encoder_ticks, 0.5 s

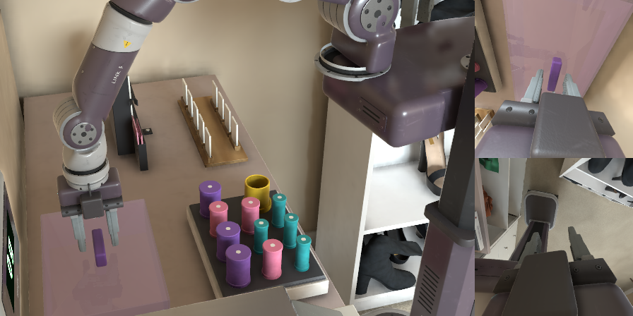R joints -20 -5 24 137 0 25 0, 258 -113 1076, -1 0 -100, 34 -94 0, 56. L joints 88 60 11 78 0 32 82, 79 655 896, 0 -1 -100, 19 98 -1, 42. Torso joints 811. Base. Camera -773 819 1616, 75 -37 -56, -44 -90 0
1818,1987,2321,3603,2052,2334,2047,56,3045,2728,2171,2940,2047,2409,2978,42,811,0,0,2048

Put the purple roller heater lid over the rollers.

1818,1988,2322,3603,2051,2334,2047,56,3045,2751,2176,2924,2047,2393,2977,42,811,0,0,2048
